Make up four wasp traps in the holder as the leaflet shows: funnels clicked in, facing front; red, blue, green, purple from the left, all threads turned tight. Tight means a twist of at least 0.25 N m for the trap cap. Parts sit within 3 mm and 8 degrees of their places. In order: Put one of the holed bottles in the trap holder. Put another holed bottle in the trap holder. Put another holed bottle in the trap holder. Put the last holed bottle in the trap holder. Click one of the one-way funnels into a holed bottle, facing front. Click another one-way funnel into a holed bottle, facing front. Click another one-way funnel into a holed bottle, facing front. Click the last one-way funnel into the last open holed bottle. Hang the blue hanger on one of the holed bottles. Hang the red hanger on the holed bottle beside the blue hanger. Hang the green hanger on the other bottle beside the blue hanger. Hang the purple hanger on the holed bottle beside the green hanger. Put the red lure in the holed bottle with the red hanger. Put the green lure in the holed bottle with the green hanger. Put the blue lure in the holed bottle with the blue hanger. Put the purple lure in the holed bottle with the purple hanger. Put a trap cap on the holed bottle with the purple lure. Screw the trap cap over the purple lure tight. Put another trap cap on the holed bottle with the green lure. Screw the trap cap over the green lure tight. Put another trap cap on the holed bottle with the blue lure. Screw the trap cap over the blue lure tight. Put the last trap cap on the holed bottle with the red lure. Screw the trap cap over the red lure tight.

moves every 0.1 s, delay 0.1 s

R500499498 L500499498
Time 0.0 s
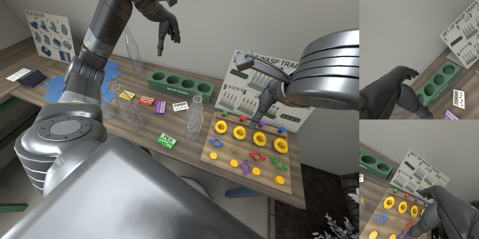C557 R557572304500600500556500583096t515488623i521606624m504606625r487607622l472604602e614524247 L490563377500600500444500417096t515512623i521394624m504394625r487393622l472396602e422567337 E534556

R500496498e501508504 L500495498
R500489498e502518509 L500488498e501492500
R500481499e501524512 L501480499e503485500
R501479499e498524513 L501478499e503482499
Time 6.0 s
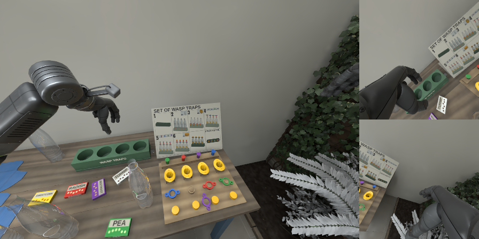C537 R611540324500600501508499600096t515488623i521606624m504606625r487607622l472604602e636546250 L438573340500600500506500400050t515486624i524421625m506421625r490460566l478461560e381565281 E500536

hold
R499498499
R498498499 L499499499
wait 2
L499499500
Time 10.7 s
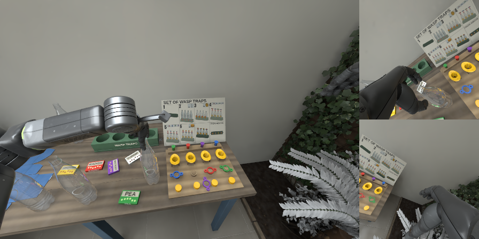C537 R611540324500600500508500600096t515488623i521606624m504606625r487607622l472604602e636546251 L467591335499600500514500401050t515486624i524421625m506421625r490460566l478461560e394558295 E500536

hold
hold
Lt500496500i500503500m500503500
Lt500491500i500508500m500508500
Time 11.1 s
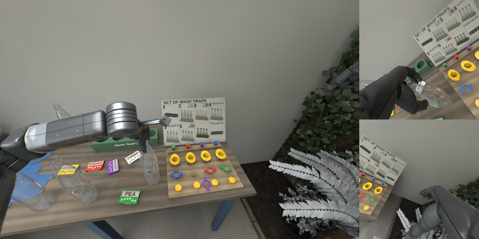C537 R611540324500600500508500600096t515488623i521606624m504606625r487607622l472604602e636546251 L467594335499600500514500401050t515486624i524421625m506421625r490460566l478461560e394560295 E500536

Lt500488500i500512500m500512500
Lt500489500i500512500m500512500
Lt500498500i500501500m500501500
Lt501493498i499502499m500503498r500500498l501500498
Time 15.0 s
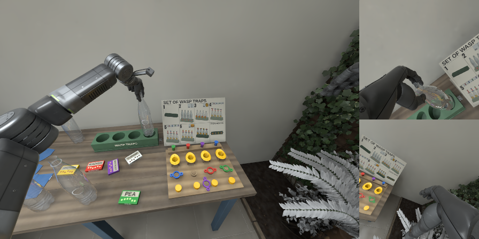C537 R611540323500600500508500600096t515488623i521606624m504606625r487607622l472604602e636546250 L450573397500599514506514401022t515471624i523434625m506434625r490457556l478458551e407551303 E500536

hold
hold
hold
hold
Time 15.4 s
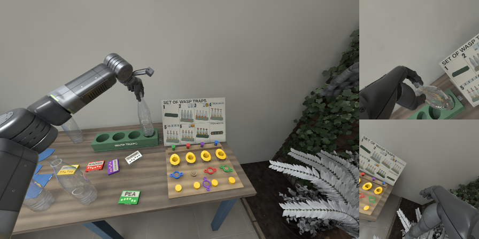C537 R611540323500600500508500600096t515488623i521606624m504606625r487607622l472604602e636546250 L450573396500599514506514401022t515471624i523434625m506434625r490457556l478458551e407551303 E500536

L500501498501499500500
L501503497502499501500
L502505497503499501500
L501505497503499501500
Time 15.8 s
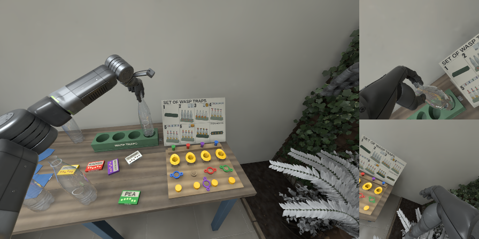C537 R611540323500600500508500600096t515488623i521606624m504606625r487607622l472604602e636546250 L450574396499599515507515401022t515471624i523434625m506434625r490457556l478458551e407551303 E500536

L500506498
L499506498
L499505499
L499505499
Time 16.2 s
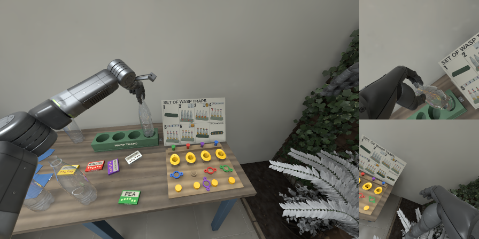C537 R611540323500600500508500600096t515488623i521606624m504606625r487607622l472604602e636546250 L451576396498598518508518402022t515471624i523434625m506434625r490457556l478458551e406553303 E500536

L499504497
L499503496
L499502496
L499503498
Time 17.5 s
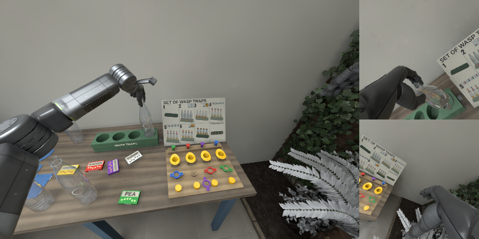C537 R611540323500600500508500600096t515488623i521606624m504606625r487607622l472604602e636546250 L451580396498599517508517402022t515471624i523434625m506434625r490457556l478458551e405555303 E500536

L498510516493500499500
L498512518492500499500
L498513516493500500500
L498515512495500500500
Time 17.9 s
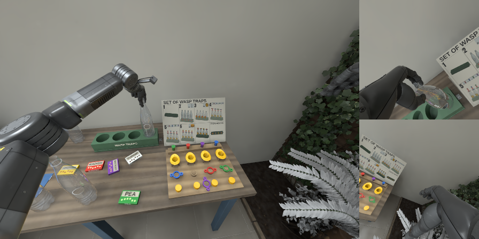C537 R611540324500600500508500600096t515488623i521606624m504606625r487607622l472604602e636546250 L450584401499600509508509401022t515471624i523434625m506434625r490457556l478458551e412555306 E500536

L498515507497500500500t501490498i500506498m500507497
L498513503
L499508500
L499504499
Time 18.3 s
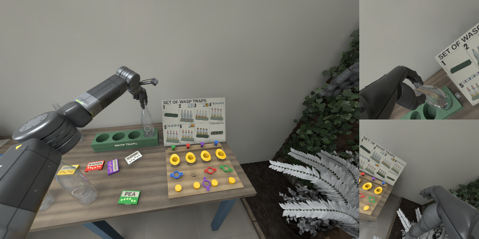C537 R611540323500600500508500600096t515488623i521606624m504606625r487607622l472604602e635546250 L450590404499600504508504400022t515472624i524435625m506434625r490457556l478458551e417556308 E500536

hold
L498501499
hold
hold
hold
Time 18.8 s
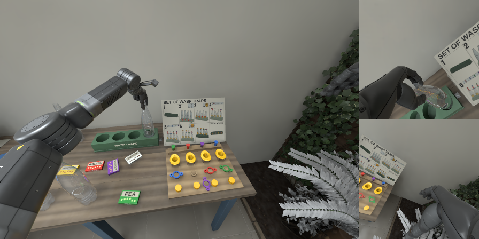C537 R611540323500600500508500600096t515488623i521606624m504606625r487607622l472604602e635546250 L450590405499600504508504400022t515472624i524436625m506435625r490457556l478458551e417557308 E500536

Rr500499500
Ri501500500m501500500r500480501l501492504
Ri502500500m502500500r501448487l503463506
Ri502500500r502438457l507439486
Rr502459447l506447460
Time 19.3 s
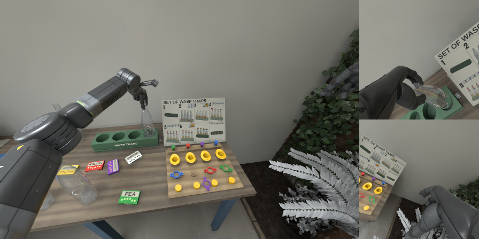C537 R611540323500600500508500600096t515488623i523605624m505606625r488566616l474578609e635546250 L450590405499600504508504400022t515472624i524436625m506435625r490457556l478458551e418557308 E500536

Rl504474456
Rr501499488l500497475
Rr500500498l500500492
R495500499t500502501i500494501m500497500r500500497l501501495 Lt500491498i499503499m500505498
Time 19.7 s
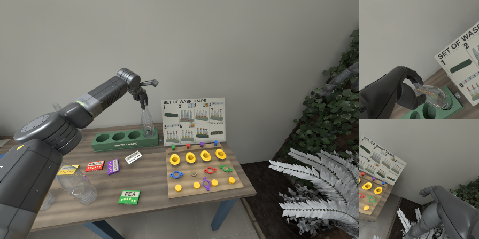C537 R611540323500600500508500600096t515488623i523606624m506606625r490540570l478539564e635546250 L450590405499600504508504400022t515472624i524436625m506435625r490457556l478458551e418557308 E500536

R476504500t500508501i500489501m500492500 Lt500497500i500501500m500502500
R455510500500499500500t500511501i501486501m500488500 L498499499t500501500i500499500m500499500
R440514501t500512501i501488500m500488500l500500499 L498490499t500501500i500499500m500499500
R437515501500499500500t500512500i500489500m500488500 L498478499t500502500i500498500m500498500
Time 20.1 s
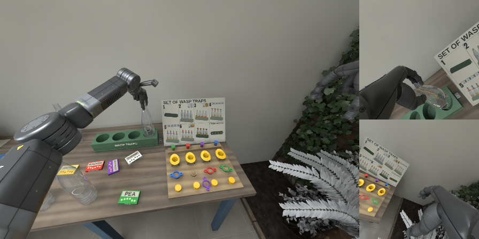C537 R600542324500600500507500600082t515497624i524592626m506596625r490540566l479539560e635546252 L450590405499600504508504400025t515473624i524434625m506433625r490457556l478458551e417557308 E500536

R438514501500499500500t500512500i500489500m500488500 L498467497t500502500i500498500m500498500
R438514500500499500500t500512500i500495500m501489500e489490527 L497463494t500506500i500494500m500494500r500501501l500501501
R439515500500499500500t500505500i500496500m501495500 L491460485t500511500i500489500m500489500r500500503l500500503
R438514500500499500500t500504500m500496500 L483457476t500510500i500489500m500489500r500501504l500501504e477479490
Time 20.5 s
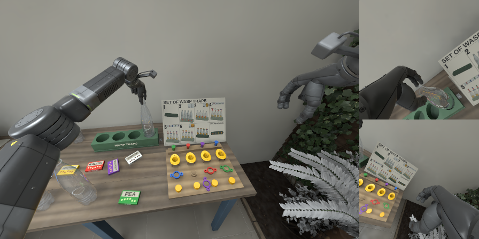C537 R577549324500600500506500600055t515512625i524581626m506582625r490540566l479539560e631543261 L450579403499600504508504400034t515478624i524430625m506429625r490457556l478459552e418552308 E500536

R437515500500498500500t500503500i500497500 L476454469t500507500m500493500r500502507l501503504
R437514500t501515498i499491499m500491498r500501498l500500498 L474454466499500499500l501503504
R438515501t500501500i500499500m500499500r500501500l500500499 L474454465r500500503
R439515501500499501500i500502500 L475455465r500500502
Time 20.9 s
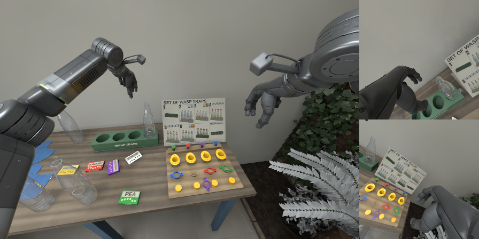C537 R554555325501600500504500600040t516521624i523575625m506576624r490540565l478539559e623539276 L442563392499600504508504400051t515486624i524420625m506420625r490459563l479461557e408545303 E500536

R439515501m500504501r500500501l500500501e460489539 L475456464499500500500r500500502l500500502
R440515501i500502500e457488536 L473459463
R439514501500499500500e453480531 L470464459r500501501
R439514500500498500500l501500500e451481528 L468472455499500500500
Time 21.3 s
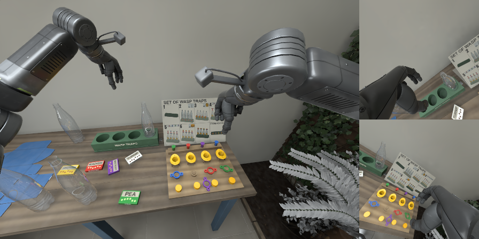C537 R531561326500600500503500600049t515515625i523579625m506579625r490540566l478539560e608534291 L432546379499600503508503400052t515487624i524420625m506420625r490459565l478462559e399539296 E500536

R440514500e449487526 L466483453
R440515500e446495526 L465491451498500500500
R440515501500499500500e444497523 L464496451
R440515502 L465497450
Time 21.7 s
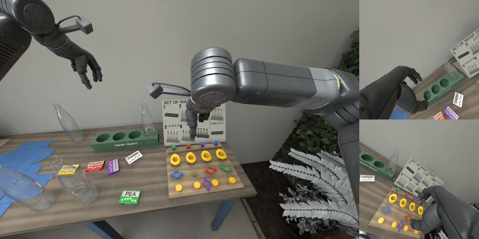C537 R508566326500600500502500600049t515515625i523579625m506579625r490540566l479539559e589529302 L419541361499600502508502400052t515487624i524420625m506420625r490460566l478462559e387539285 E500536

R441515501501499501500 L465498450499499499500
R444514500501499501500 L466499449e472509458
R464509499 L466498449498500500500e475509457
R485504499 L467498450e478508456
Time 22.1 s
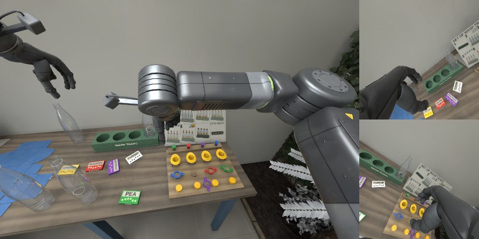C537 R486572327501600500500500600049t515515625i523579625m506579625r490540566l479539559e567529308 L406541342500600502509502400052t515487624i524420625m506420625r490460566l478462559e376543270 E500536

L467498450
L470498453499500500500
L479499468
L490499485
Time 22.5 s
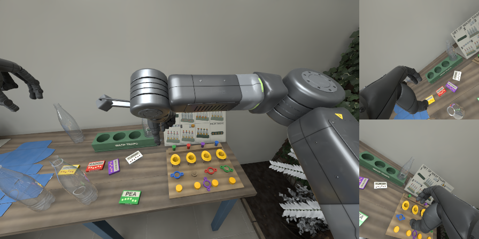C537 R484573327500600500500500600049t515515625i523579625m506579625r490540566l479539559e563530309 L393541324500600501509501400052t515487624i524420625m506420625r490460566l478462559e368546254 E500536

hold
hold
hold
hold
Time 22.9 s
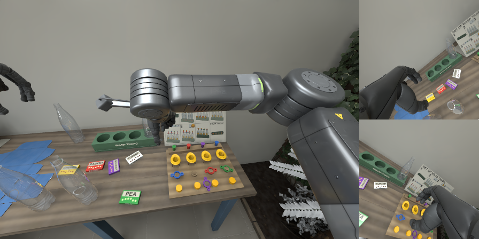C537 R484573327500600500500500600049t515515625i523579625m506579625r490540566l479539559e564530309 L392541323500600500509500400052t515487624i524420625m506420625r490460566l478462559e367547251 E500536

hold
R503498498 L503498499
hold
hold
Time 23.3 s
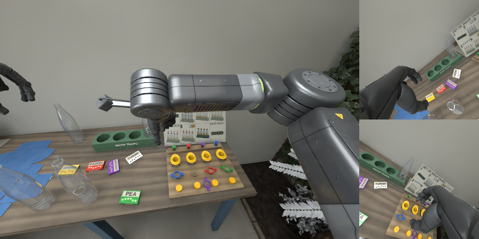C537 R484573327500600500500500600049t515515625i523579625m506579625r490540566l479539559e564530309 L392541323500600500509500400052t515487624i524420625m506420625r490460566l478462559e367547251 E500536

L502499500
R502499500
hold
B500501501
B501507509
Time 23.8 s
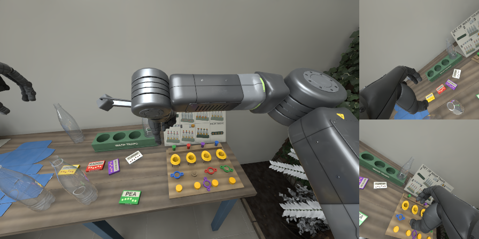C537 R485573327500600500500500600049t515515625i523579625m506579625r490540566l479539559e564530309 L392541323500600500509500400052t515487624i524420625m506420625r490460566l478462559e367547251 E500536

B504517521
B506529534
B508539546
R494500500 B509546555
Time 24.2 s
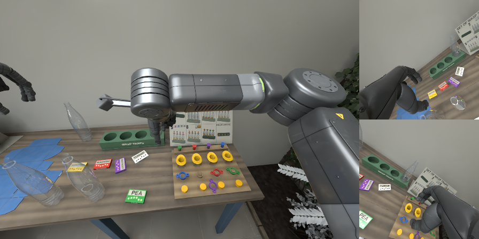C537 R484573327499600500500500600049t515515625i523579625m506579625r490540566l479539559e561530309 L391540323499600500509500400052t515487624i524420625m506420625r490460566l478462559e364547251 E500536

B509551561
B509553562
B509553563
B509550560
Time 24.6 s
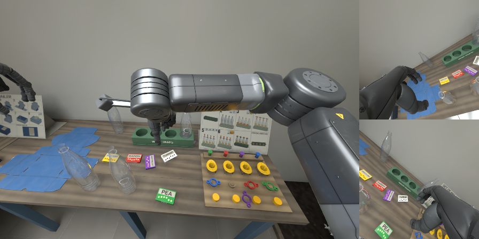C537 R484573327500600500500500600049t515515625i523579625m506579625r490540566l479539559e564530308 L392541323500600500509500400052t515487624i524420625m506420625r490460566l478462559e367547250 E500536

B508545554
B507537544
B505526532
B503515519
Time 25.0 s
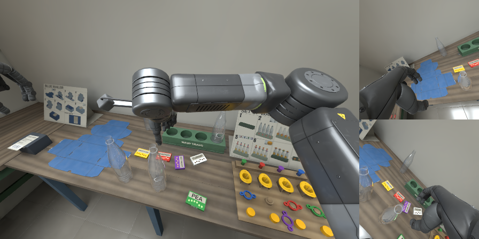C537 R485573327501600500500500600049t515515625i523579625m506579625r490540566l479539559e566530308 L393541323500600500509500400052t515487624i524420625m506420625r490460566l478462559e369547251 E500536

hold
hold
hold
hold
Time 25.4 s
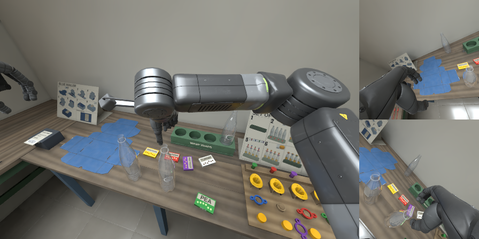C537 R486573327500600500500500600049t515515625i523579625m506579625r490540566l479539559e566530309 L393540323500600500509500400052t515487624i524420625m506420625r490460566l478462559e368547252 E500536

hold
hold
hold
hold
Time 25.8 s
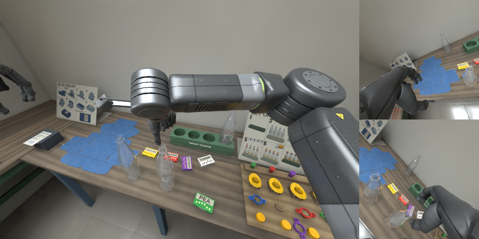C537 R484573327500600500500500600049t515515625i523579625m506579625r490540566l479539559e564530309 L392541323500600500509500400052t515487624i524420625m506420625r490460566l478462559e367547251 E500536

hold
hold
hold
R501509501
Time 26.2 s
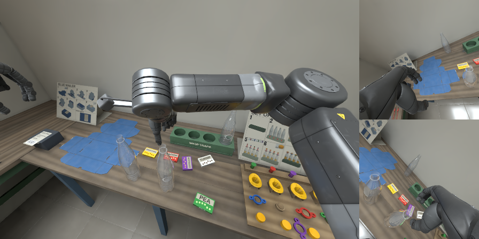C537 R485573327500600500500500600049t515515625i523579625m506579625r490540566l479539559e564530309 L392541323500600500509500400052t515487624i524420625m506420625r490460566l478462559e367547251 E500536

R503518503
R504516503
R503507501
hold
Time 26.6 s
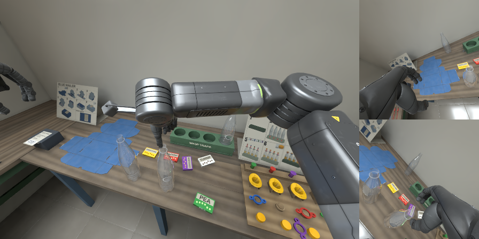C537 R486578328500600500500500600049t515515625i523579625m506579625r490540566l479539559e565533309 L392541323500600500509500400052t515487624i524420625m506420625r490460566l478462559e367547251 E500536

hold
hold
hold
hold
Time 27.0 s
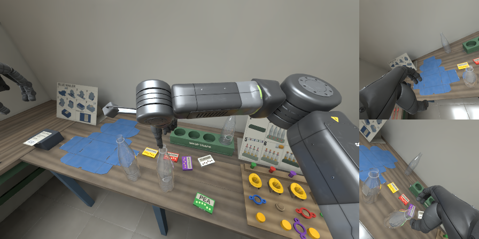C537 R485578328500600500500500600049t515515625i523579625m506579625r490540566l479539559e565533310 L392541323500600500509500400052t515487624i524420625m506420625r490460566l478462559e367547251 E500536

hold
R501513497
R500527495499501501500
R500533495
R501526497
